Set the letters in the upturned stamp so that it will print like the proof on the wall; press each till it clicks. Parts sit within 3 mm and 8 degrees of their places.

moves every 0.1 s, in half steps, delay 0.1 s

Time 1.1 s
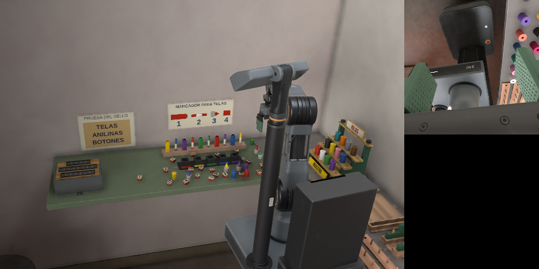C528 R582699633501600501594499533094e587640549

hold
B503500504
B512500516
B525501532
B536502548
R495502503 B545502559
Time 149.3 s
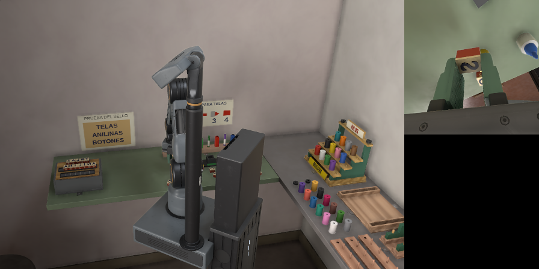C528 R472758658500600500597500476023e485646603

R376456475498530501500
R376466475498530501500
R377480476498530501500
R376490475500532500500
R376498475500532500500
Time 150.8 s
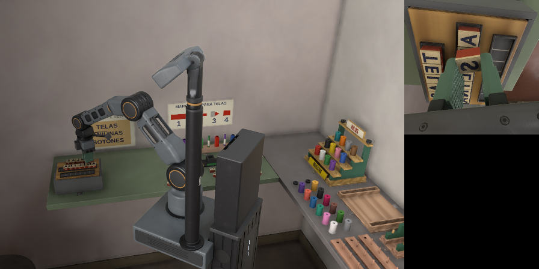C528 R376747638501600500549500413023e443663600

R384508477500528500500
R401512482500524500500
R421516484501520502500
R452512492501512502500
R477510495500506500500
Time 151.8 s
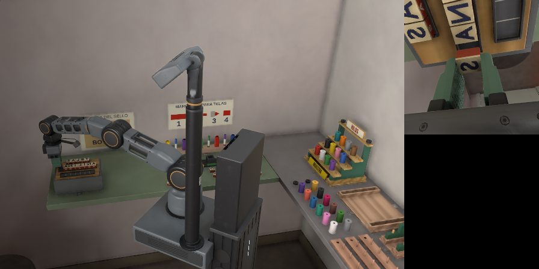C528 R346750632500600500524500403023e424693600

R501514502
R504518503
R504516503
R503516501
R500518500
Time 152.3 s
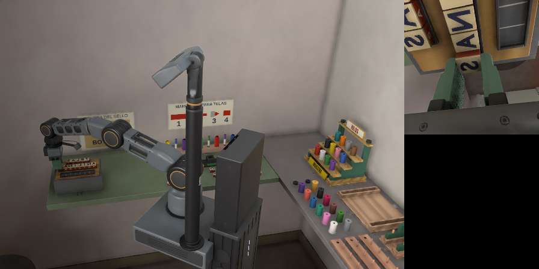C528 R346753632500600500524500403023e424693600

R500522500
R500524500
R500532500
R498540501
R498542501
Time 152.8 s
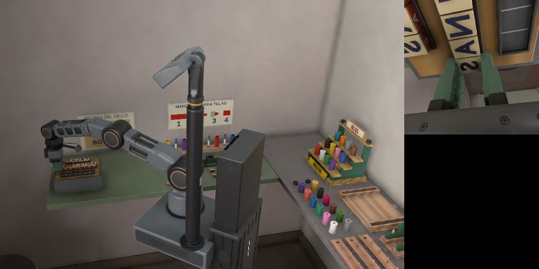C528 R346755632499600501524501403023e424693600

R498538501
R500520500
R500500500
R500496500
hold
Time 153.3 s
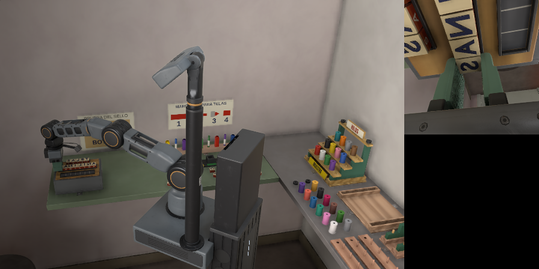C528 R346755632500600501524501403023e424693600

hold
R500496500500500500500
R500498500500500500510
R500502500
R498504501
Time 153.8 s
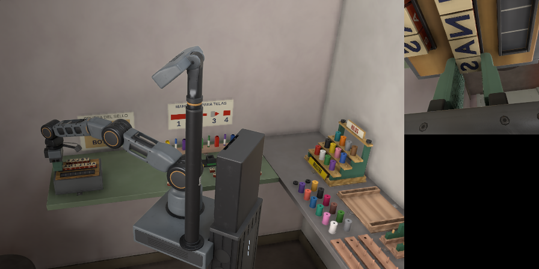C528 R346755632500600500524500403023e424692600

hold
hold
hold
hold
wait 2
R502494499500500500497
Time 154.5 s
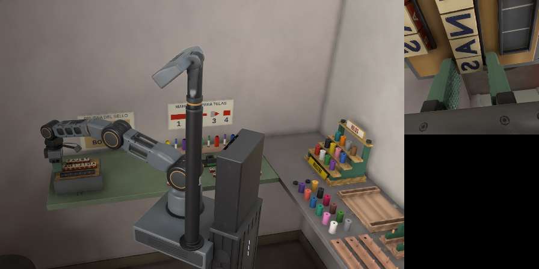C528 R346755632500600500524500403033e424693601

R502486499
R505476502
R514472504
R537470505
R564472508
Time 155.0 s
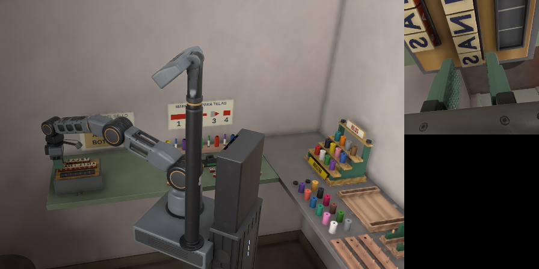C528 R348751633500600500524500403033e425689600

R593478511500498500500
R613488515
R625496516
R628500516499498498500
R628500516
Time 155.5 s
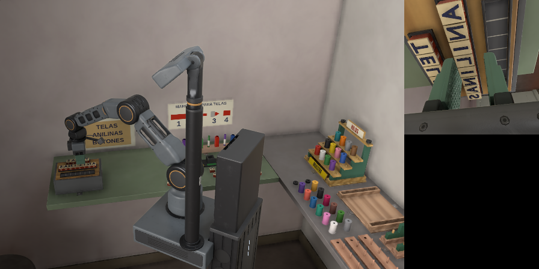C528 R375747636499600500525500403030e441665599

R628500516499498498500
R628500516
R628500516499498498500
R629500518
R629500518500498500500
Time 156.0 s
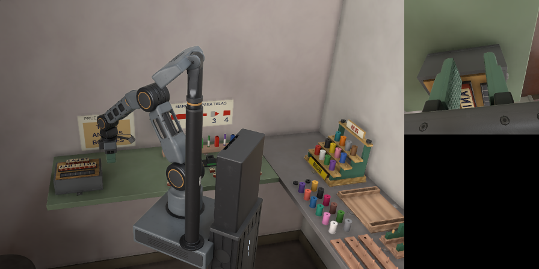C528 R409747640499600500527500404030e461650597

R629500518502498499500
R629500518501498497500
R629502518499498498500
R628502516499498498500
R628504516
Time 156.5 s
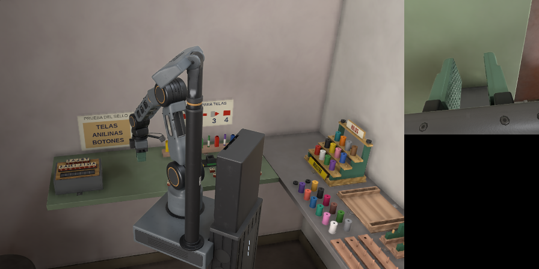C528 R442747644499600500529500404030e478643592

R629508518499498498500
R628516521500496500500
R628524521
R629530518501498497500
R629532518
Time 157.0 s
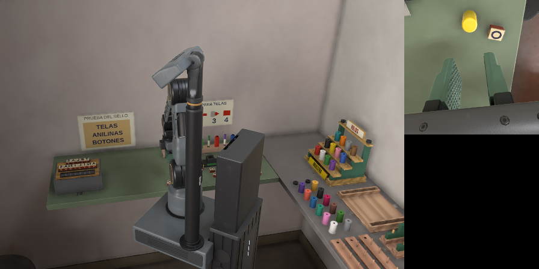C528 R476751648499600500531500405030e488641590

R629536518501498497500
R629538518
R630538520500498500500
R630538520500498500500
R627538519499498498500
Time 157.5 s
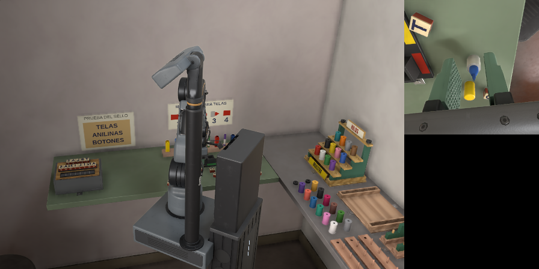C528 R509760653499600500532500405030e497644599

R620536518501498497500
R605532517
R583526514499498498500
R552518508
R528512505
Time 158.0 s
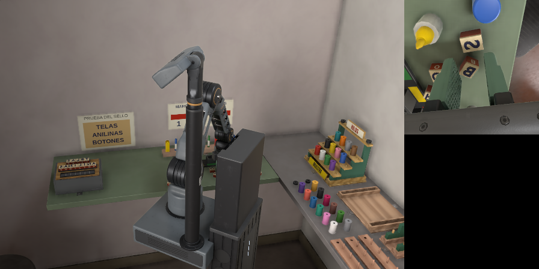C528 R536769656500600500534500406030e513652610

R511506503
hold
hold
hold
R500512500
R499522498
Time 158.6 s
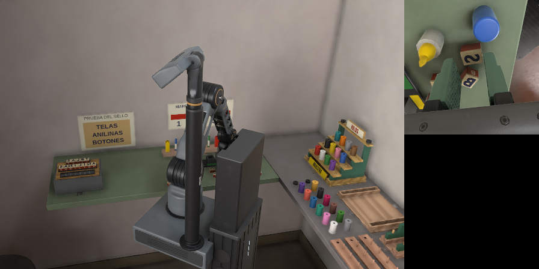C528 R538769656500600500534500406030e513653611

R499528498
R500526500500500500470
R500518500
R500508500
hold
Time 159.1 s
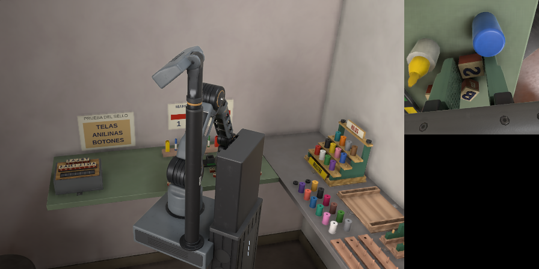C528 R538775656500600499534499406030e515656614

R500502500
hold
hold
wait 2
R500488500
R500472500
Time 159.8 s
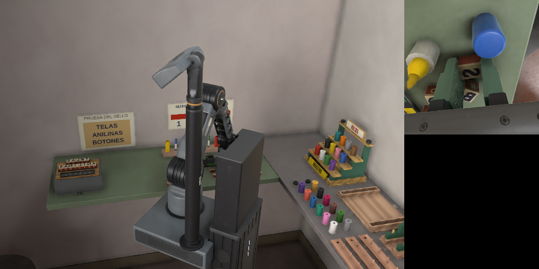C528 R537775656500600499534499406023e515656615

R495450498500496500500
R485434497500492500500
R462424493500482500500
R437424489501470502500
R408434482501456502500
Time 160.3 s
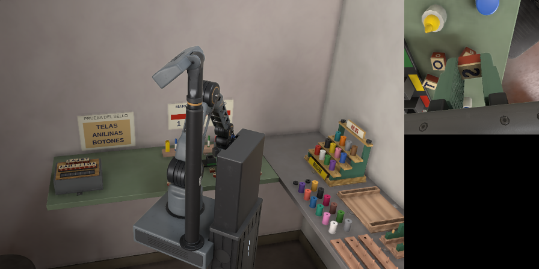C528 R532760655500600500542500409023e509649605

R387446478500444500500
R375466475500438500500
R370486476499436503500
R370498476499436503500
R369500474498436501500
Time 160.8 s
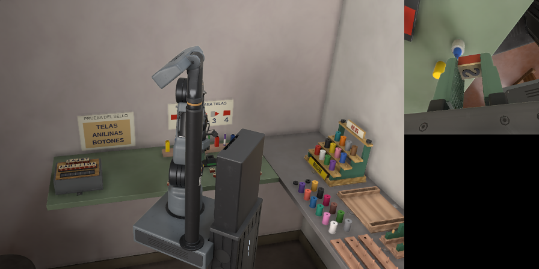C528 R502750650500600500582500442023e496641590

R369500474498438501500
R367500475499436503500
R370502476499436503500
R367502475499436503500
R367502475499436503500
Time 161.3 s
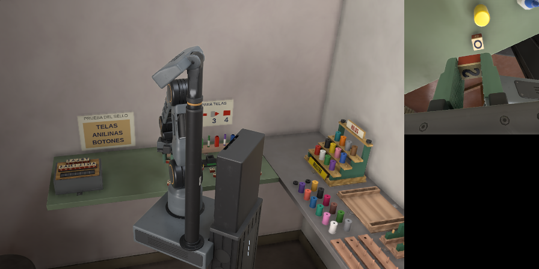C528 R468750643501600500600499496023e488641586

R368502477499436503500
R368502477499436503500
R367500475501436502500
R367500475501436502500
R367502475498436501500
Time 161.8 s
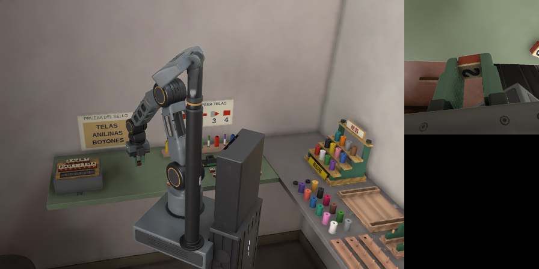C528 R433750637500600501586499551023e477643590

R368504477498438501500
R366502476498436501500
R367502475499436503500
R366502476499436503500
R368504477499436503500
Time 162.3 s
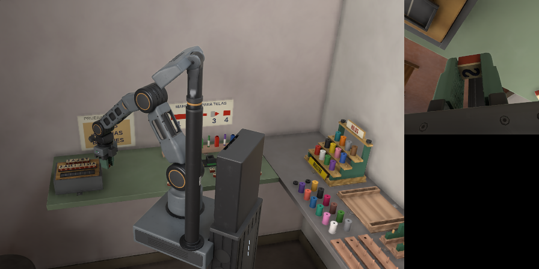C528 R399750630500600500545500589023e459650594

R366504476501436502500
R368504477501438502500
R376502477498440501500
R394502481498448501500
R416504485499460503500
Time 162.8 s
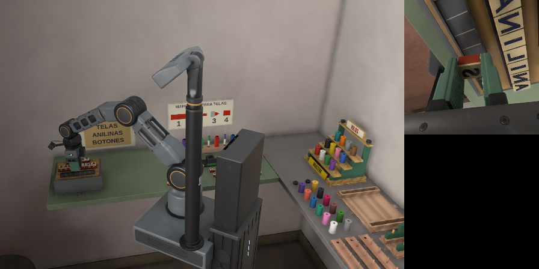C528 R366750624501600500491500600023e440665595

R447504490501476502500
R473502497501488502500
R491500500
hold
hold
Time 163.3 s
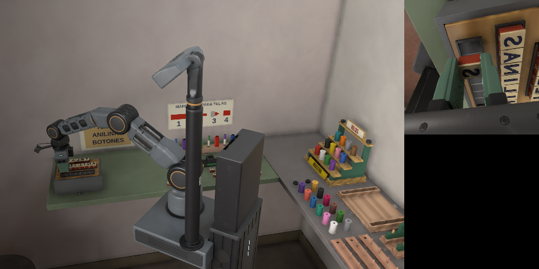C528 R357750622500600500476500597023e432673595

R497504499500498500500
R496506500
R496508500
R498510501
R499514498
R499516498
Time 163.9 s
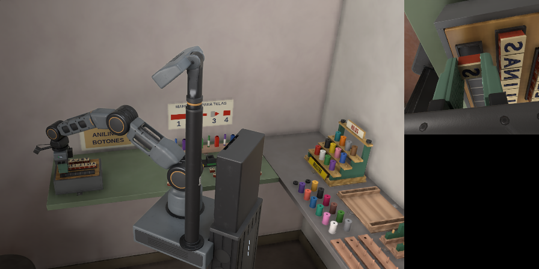C528 R356751623500600500475500597023e431675595

R499518498
R500518500
R500522500
R500524500
R500534500
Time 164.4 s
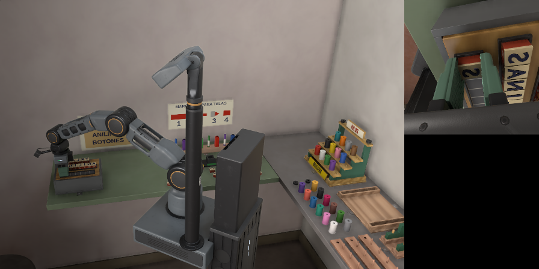C528 R356755622499600500475499597023e430676595

R500540500
R501542502
R501538502
R500520500
R500500500
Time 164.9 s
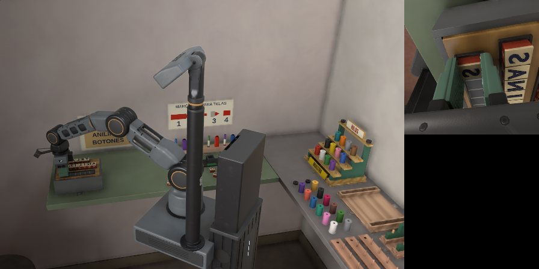C528 R356756622500600501475499597023e430677595

R500496500
hold
hold
hold
hold
R499496503
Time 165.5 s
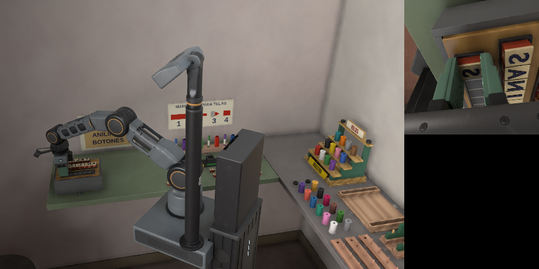C528 R356755622500600501475500597023e430676595

hold
hold
hold
R501502502500500500510
R500506500
hold
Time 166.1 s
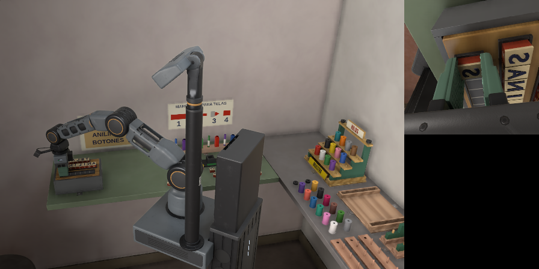C528 R356755622500600500475500597023e430676595

hold
hold
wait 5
R500502500
hold
hold
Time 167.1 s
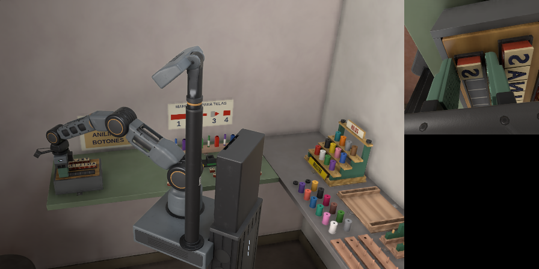C528 R356756622500600500475500597033e430677595

hold
R500488500
R502478499
R505470502500502500500
R515470506500506500500
R537478514500512500500
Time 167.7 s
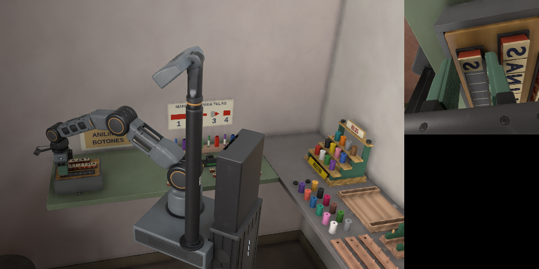C528 R356752622500600500476500597033e431675595

R563490520500520500500
R592498529500532500500
R612498537500538500500
R622498540500542500500
R628498541499544498500
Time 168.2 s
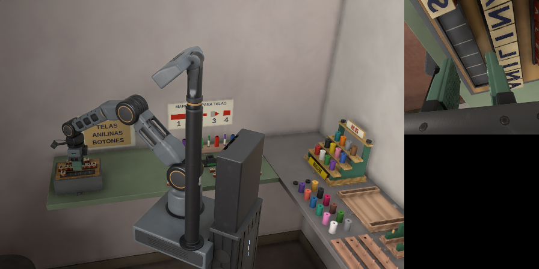C528 R374750628500600500497500600033e443662596

R628500541499544498500
R628500541501544497500
R628500541502544499500
R628500541500542500500
R628500541499542498500
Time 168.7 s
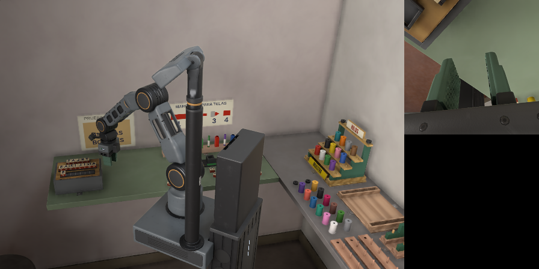C528 R408750639499600500536500593033e462650597

R626498542501544497500
R626498542501544497500
R628500541499544498500
R627500544500544500500
R627500544502544499500
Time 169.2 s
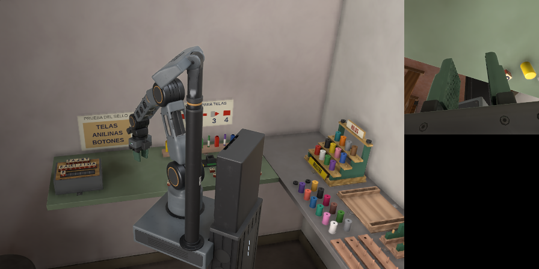C528 R442750649499600500569501572033e477645596

R626500542501542497500
R629500543499542498500
R627500544499544498500
R630500545501544497500
R627502544501544497500
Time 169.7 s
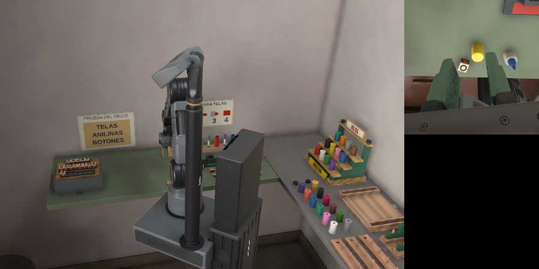C528 R478750661499600500593501536033e490644599

R627504544499544498500
R630510545499544498500
R630516545502542499500
R630522545502542499500
R630528545501544497500
